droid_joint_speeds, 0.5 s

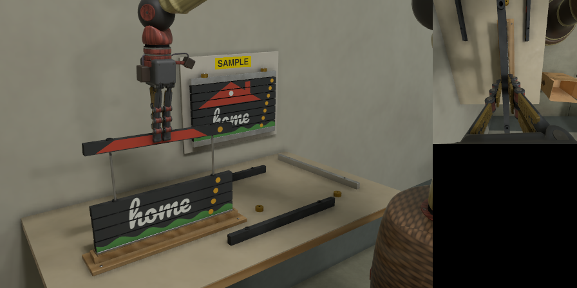R joints -16 24 17 75 -1 60 -54, 686 185 301, 6 0 -100, -94 33 -6, 14. Torso joints 209. Base. Camera 20 820 538, 59 -76 -29, -80 -61 -2

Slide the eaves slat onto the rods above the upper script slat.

[0.00, 0.00, 0.03, 0.03, 0.02, -0.07, -0.02, 1.00, 0.000, 0.000, 0.000, 0.000]
